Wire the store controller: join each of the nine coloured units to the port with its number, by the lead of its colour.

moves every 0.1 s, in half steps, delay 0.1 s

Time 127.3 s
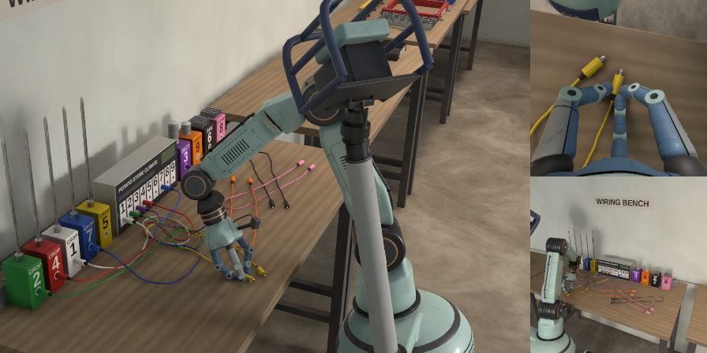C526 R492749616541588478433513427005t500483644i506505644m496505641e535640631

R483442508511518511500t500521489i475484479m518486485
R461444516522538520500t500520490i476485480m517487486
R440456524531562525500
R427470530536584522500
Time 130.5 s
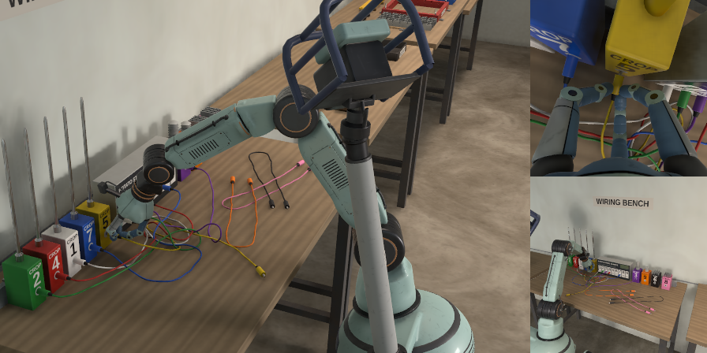C526 R414741647455588518553510584005t500483645i506505645m496505642e520648632

R483500508t500526485i471480471m524484478
R481502508t500528482i468478466m527482474
R483502510
R483502510500502502500i468480467
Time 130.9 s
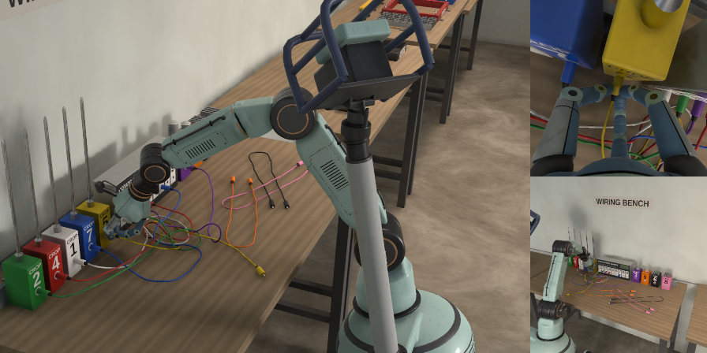C526 R412741647456588518553510584005t500483645i506505645m496506642e519649632

Rm527482474
hold
hold
R494502505t500515493i482488486m515489489
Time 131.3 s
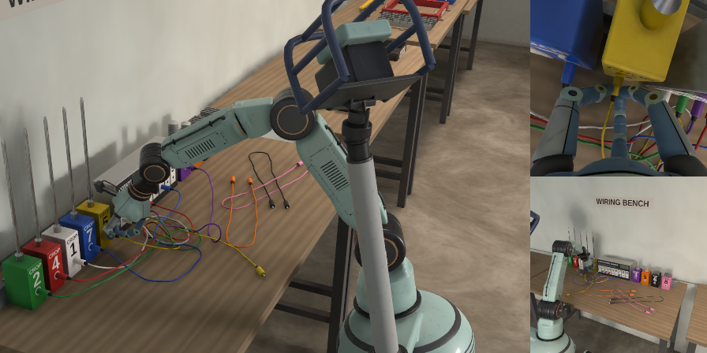C526 R412740647456588518553510584005t500484644i505505644m495506642e519649632

R502502500t500499500i500499500m501500500
R504502500t500498500i501501500m498501500
R504498500t500500499i499500499m499500500
R508486497t500499499i500501499m498501500
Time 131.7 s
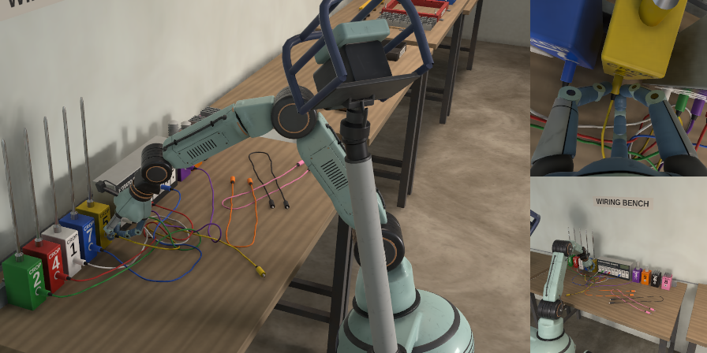C526 R413740647455587518554510584010t500480645i508506646m494506642e520648632

R515470490t500501499i499500499
R522462478502494498500t500497500i505503500m494504501
R520464460506488495500t500498502i510505501m491504503
R501476432507480493500i511505501m490504503
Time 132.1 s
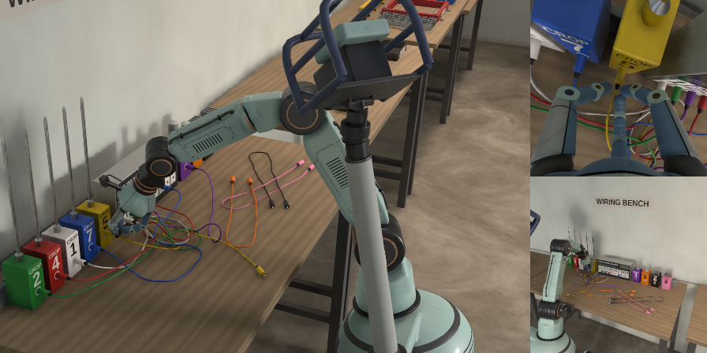C526 R416734644455588518551509586014t500480644i509507645m491508643e524645632

R483490415509476491500t500499501m492502503
R471506437509482491500t500499501m495501502
R471516471506490495500i502501501
R481514494502496498500m498501501
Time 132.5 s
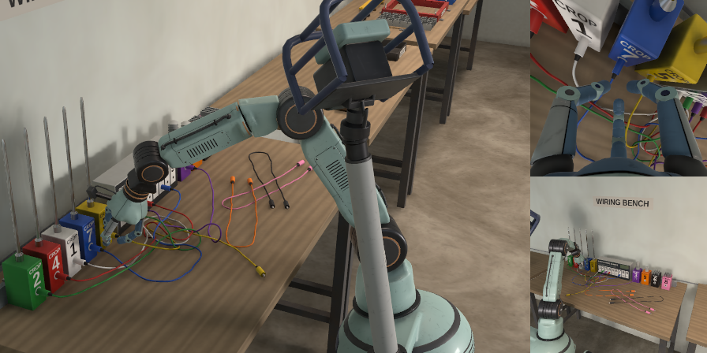C526 R412733629458589517538500592028t500478647i519511646m482511646e520648627

hold
R500500500
hold
R498502500
R488516503
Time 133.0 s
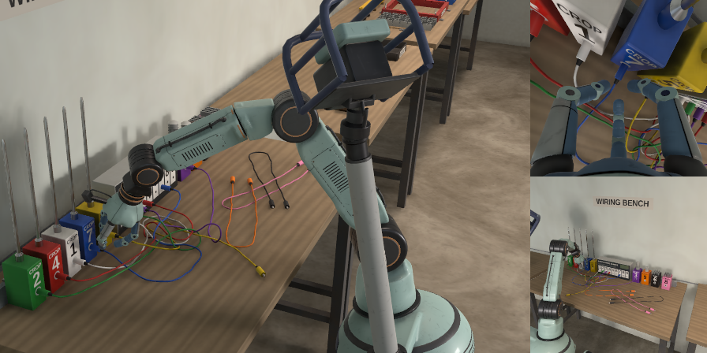C526 R411734629458589517538500593029t500477647i520512647m481511647e519648627

R480530504
R480532504
R486522505
R494510503
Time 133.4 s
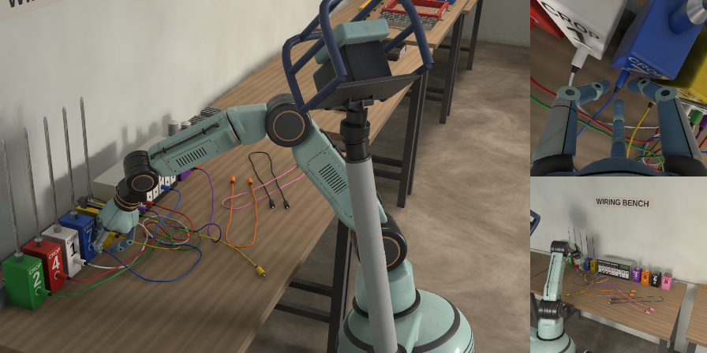C526 R408739630458589517538500593029t500477647i520512647m481511647e515651627

hold
R500502500i501500500
Rt500505500i496497500m504497500
hold
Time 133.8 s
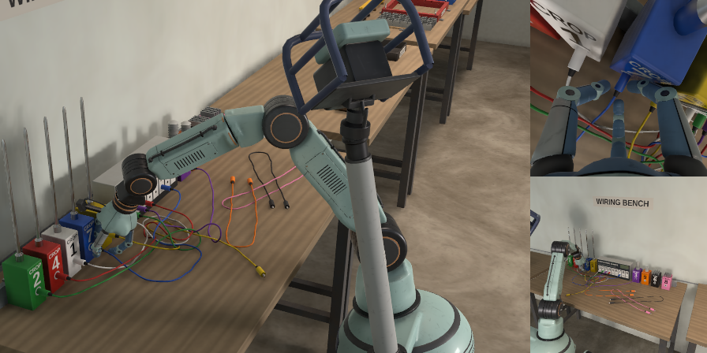C526 R407741630458589517538500593029t500477647i519512647m481511647e514652627

Rt500505500i496497500m504497500
Rt500505500i496497500m505497500
Rt500505500i500499500m505498500
Rt500505500m505498500
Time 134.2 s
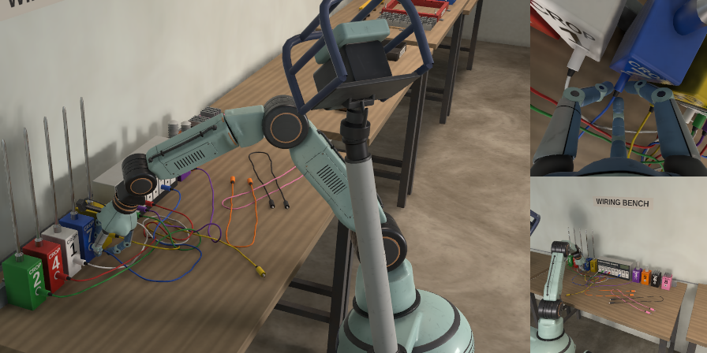C526 R407741630458589517538500593019t500483647i516509647m485508647e514652627

Rt500500499m505497499
Rt500499499m505497500
hold
Rt500505499i495497498m503498498
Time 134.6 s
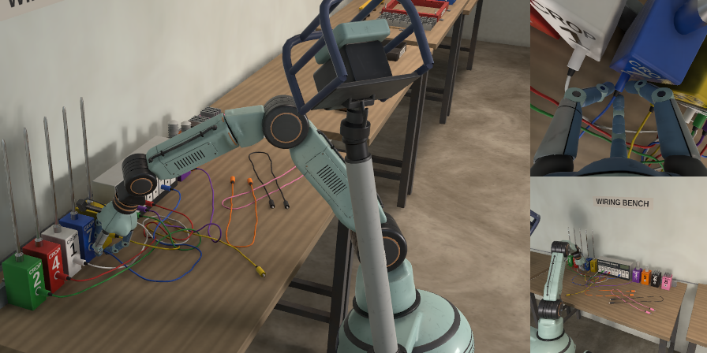C526 R407741630458589517538500593015t500484647i516510647m490506647e514652627

Rt500509497i491495496m507496495
hold
Rt500508497i492495496
hold
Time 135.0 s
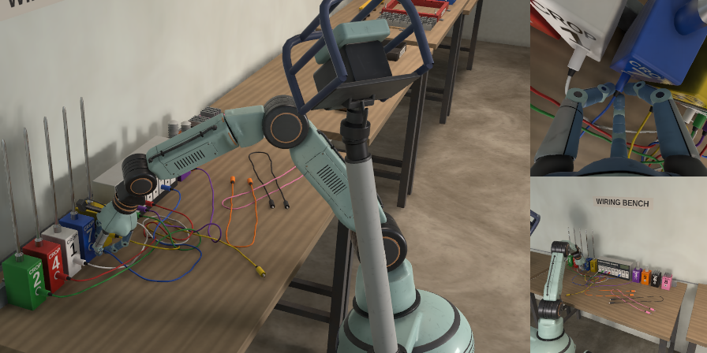C526 R407741630458589517538500593011t500486647i513509646m492506646e514652627

hold
Rt500513494i488490493m513491492
Rt500520489i479485485m522486483
R496500502t500524485i475483480m526484478
R494500503t500527483i474482478m527483475
R490500505t500529480i473480475m529481471
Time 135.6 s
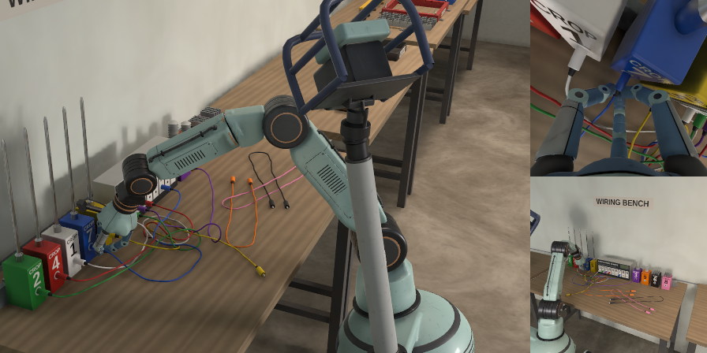C526 R407741630458589517538500593004t500488646i507508644m495505645e514652627

R485500510t500531478i471478471m532480467
R479500512i475479474m530480468
R475500515
R475500515
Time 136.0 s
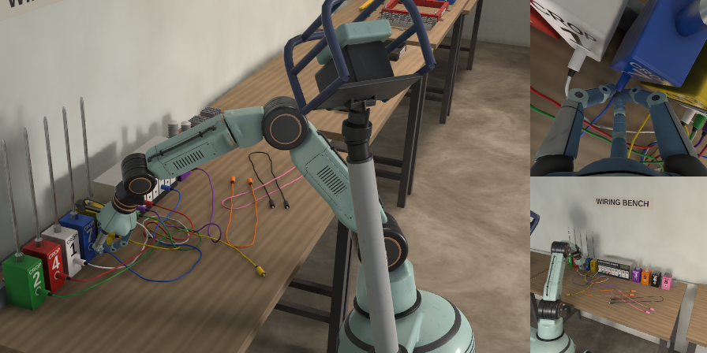C526 R407741630459590517537500593002t500488646i502508642m496504644e513653627

hold
hold
R478500516
R480500516
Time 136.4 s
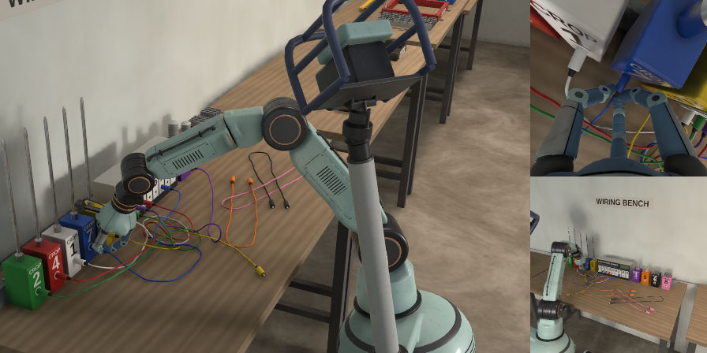C526 R407741630459590516537500593002t500488646i502509641m494504644e513653627

R478500518
R476500519
hold
hold
R489500509t500528481i478483479m529482472
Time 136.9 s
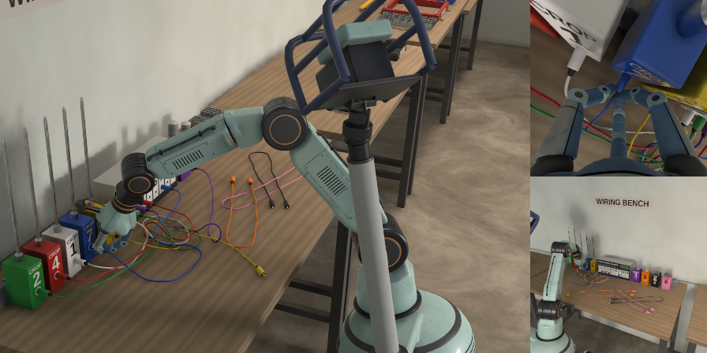C526 R407741630459590516536500593002t500488646i502508641m494504644e513653627

R500502500t500515491i491491492m515491487
R502502500t500497499i508501503m495502500
R504498500t500493501i514502505m489506502
R510484497t500490501i515502505m485508502
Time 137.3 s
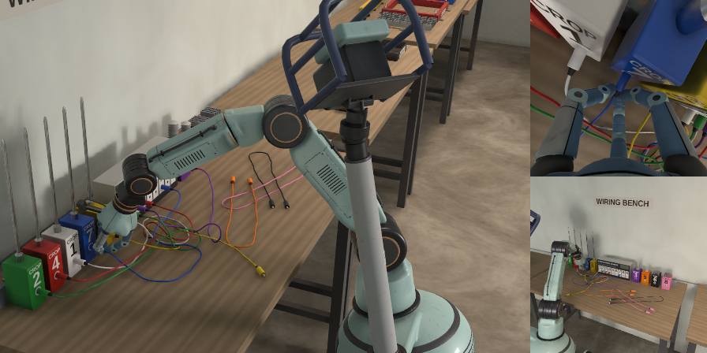C526 R407741630458589517537500593004t500487646i503509642m494504644e514652627

R517470494500498500500t500490501i512503503
R541462492503486494500t500494500i507502501
R569464489509470487500t500499500m498501501
R591470487514448478500
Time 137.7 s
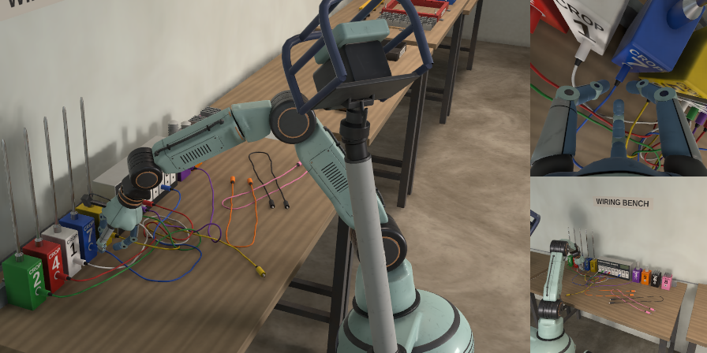C526 R412735629459590516533498594030t500476647i518512646m480512646e520648627

R605476489517428470500
R608484493515418466500
R604492493511416467500
R600496494507414469500
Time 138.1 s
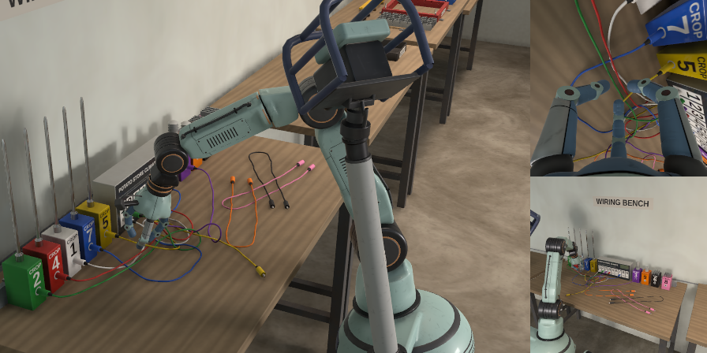C526 R434730626470595509483485597030t500477647i520512646m480512647e534640629

R598498496503412472500
R596500496497412474500
R596502498492412477500
R596504498486412479500
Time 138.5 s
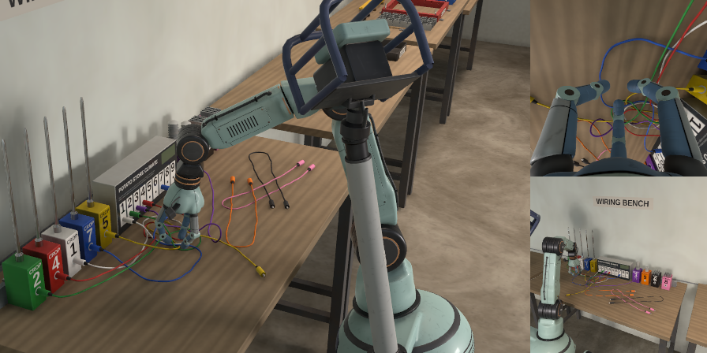C526 R456729625487599498425492566030t500477647i520512646m480512647e546636630

R596506498480416482500
R600512498474418485500
R604516497471422489500
R604524499465430490500
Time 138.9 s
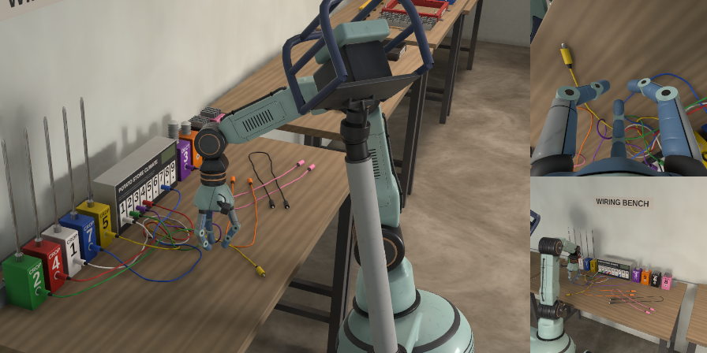C526 R479731624506598482401507507030t500477647i520512646m480512647e554633631

R597530500463442490500
R568532499471462489500
R540530500485484488500
R516520500493496491500
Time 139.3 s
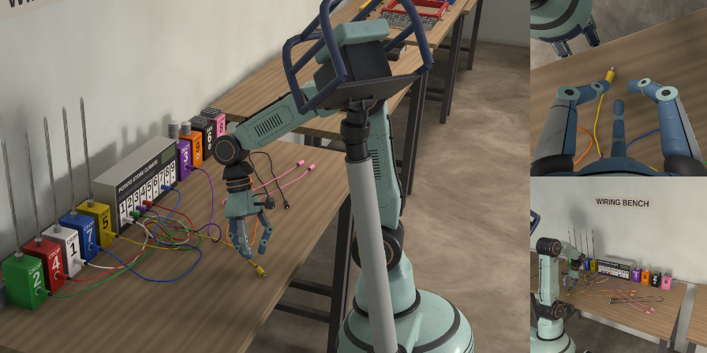C526 R499736624523591464407509463030t500477647i520512646m480512647e556633630

R504506500498498496500
hold
hold
R498514500500496500500
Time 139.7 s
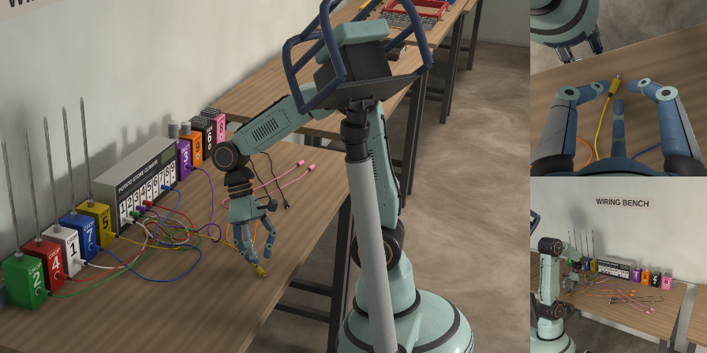C526 R501739624528588463409512461030t500477647i520512646m480512647e554634631

R498526500500492500500
R498528500
R500524500
R500520500
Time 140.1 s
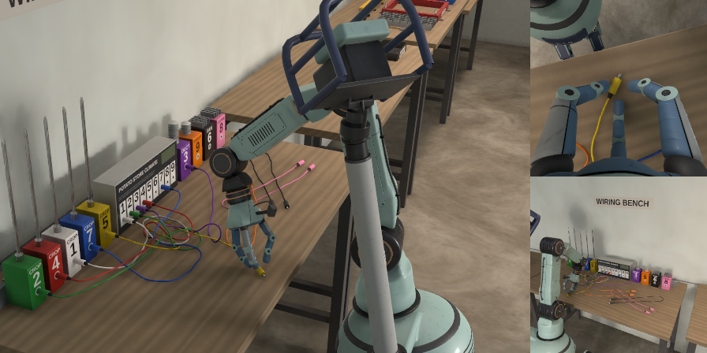C526 R501743624529588463410512458030t500477647i520512646m480512647e550634631

R500516502t500505500i496498500m505497499
R500514502m505497500
R500516500t500505500i496498500
R500516498t500505500i496497500m501498502
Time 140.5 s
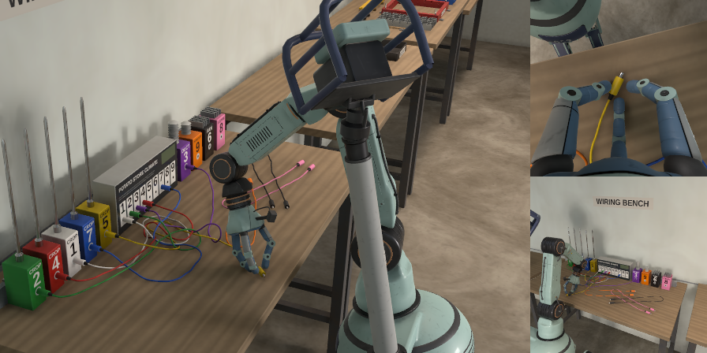C526 R501747624529589464410512458022t500480647i518511646m486509645e548635632

R502514498t500501500i496497500m499499502
R504514498t500500499m493503503
R504516496t500500499i496498500
R502518496i496498500
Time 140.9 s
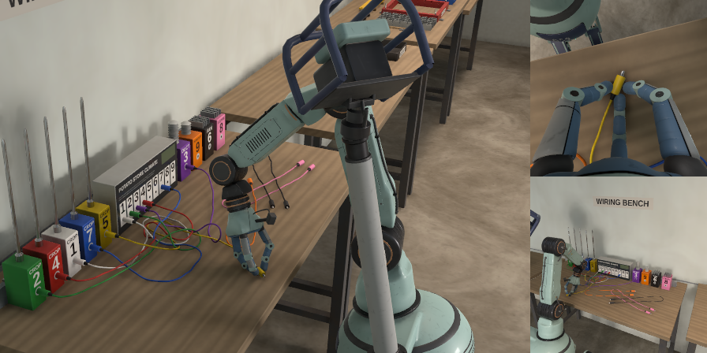C526 R501748624529589464410512458012t500481647i513508646m494506643e547635632

R502520498t500499500i496498500
Ri496497500
Rt500501500i498498498m493502504
Rt500504499i494496496m497500503
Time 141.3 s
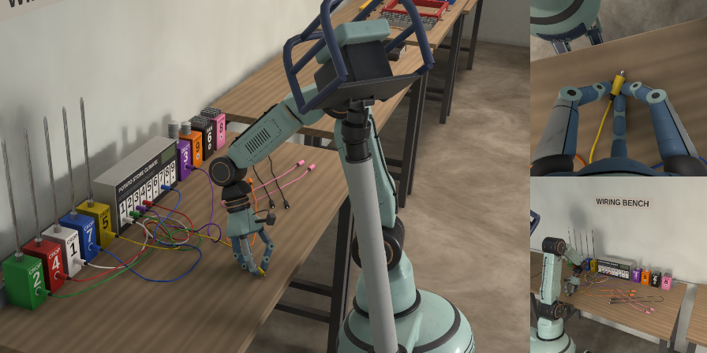C526 R501748624529589464410513458011t500481646i510506647m494505641e546636632

Rt500508498i490494494m500498501
Ri490494494m501498500
Rt500508498
Rt500513494i485491489m507494496
